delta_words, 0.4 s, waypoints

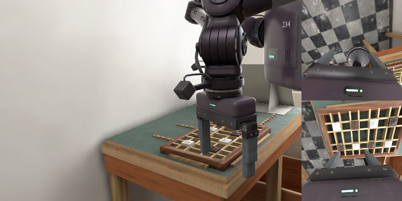R 225 257 980, 0 100 0, 67 0 74, 80. L 123 226 468, 0 100 0, -42 0 91, 110. Base. Camera 462, -2 22 98, 100 8 0

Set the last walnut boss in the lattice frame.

done
